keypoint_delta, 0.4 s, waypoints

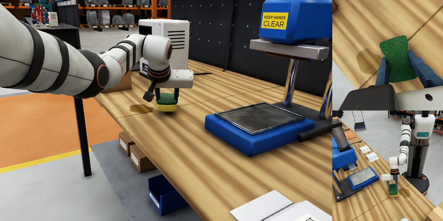R -19 272 790, 1 85 53, 100 0 -2, 46. Camera 1175, 0 37 93, 100 -1 0

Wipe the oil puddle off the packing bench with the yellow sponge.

R499510500505500500496500500
